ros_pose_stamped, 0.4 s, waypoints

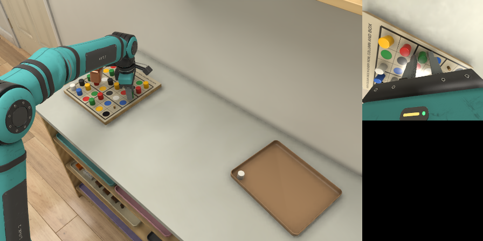R 608 537 42, 0 1 -100, -48 -88 -1, 30. Camera 364 -394 886, 31 61 -73, 89 -45 0
pose: {position: {x: 0.6077, y: 0.5367, z: 0.0421}, orientation: {x: -0.969, y: 0.249, z: 0.000, w: 0.004}}
gripper: {position: 0.0303}

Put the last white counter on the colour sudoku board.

pose: {position: {x: 0.6150, y: 0.5160, z: 0.0719}, orientation: {x: -0.969, y: 0.249, z: 0.001, w: -0.001}}
